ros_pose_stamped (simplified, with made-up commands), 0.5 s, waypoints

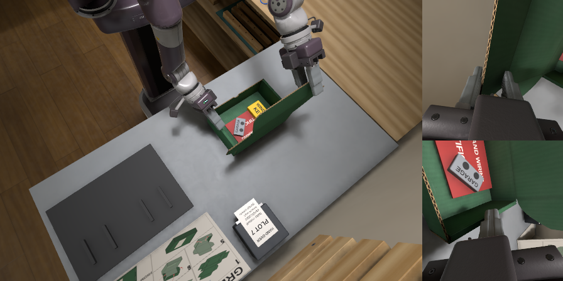R 514 -58 912, 75 21 -63, 64 0 77, 0. L 626 144 1092, 76 1 -65, -65 0 -76, 35. Base. Camera 738 -275 1607, -26 22 -94, 58 82 3
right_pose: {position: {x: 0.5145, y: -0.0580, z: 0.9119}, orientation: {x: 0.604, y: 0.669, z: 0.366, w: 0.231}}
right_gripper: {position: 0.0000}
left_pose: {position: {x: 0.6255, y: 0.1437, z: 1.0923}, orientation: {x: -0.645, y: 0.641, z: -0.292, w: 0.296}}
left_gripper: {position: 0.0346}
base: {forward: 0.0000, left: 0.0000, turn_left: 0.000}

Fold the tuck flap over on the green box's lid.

right_pose: {position: {x: 0.5144, y: -0.0582, z: 0.9066}, orientation: {x: 0.608, y: 0.671, z: 0.359, w: 0.225}}
left_pose: {position: {x: 0.6076, y: 0.1430, z: 1.0687}, orientation: {x: -0.612, y: 0.614, z: -0.351, w: 0.353}}
left_gripper: {position: 0.0000}
